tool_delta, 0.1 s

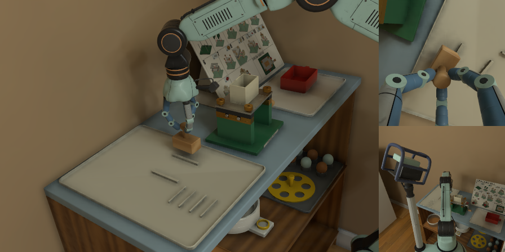R -68 609 1017, 1 100 0, -62 0 -78, 22, tips 0 -20 146, 17 10 147, -16 9 147. Base. Camera 713, -5 52 86, 100 9 0

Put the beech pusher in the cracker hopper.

R500500484500500500485t500513494i482489490m516491490 B500500500
